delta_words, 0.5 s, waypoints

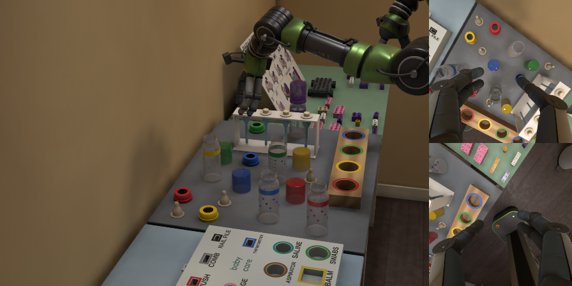R 483 598 1639, 0 100 0, 92 0 39, 57, tips 0 -38 145, 12 36 146, -12 36 146. L 46 597 1403, -27 96 -5, -19 0 98, 57, tips 0 38 146, 12 -36 146, -12 -36 146. Base. Camera 831, -2 45 89, 100 5 0

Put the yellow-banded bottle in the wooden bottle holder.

R left 1 tipaway 0 open 1t500500500i500501500m500501500 L left 1 down 1 tipaway 0 open 1t500500499i500500500m500500500 B596383597
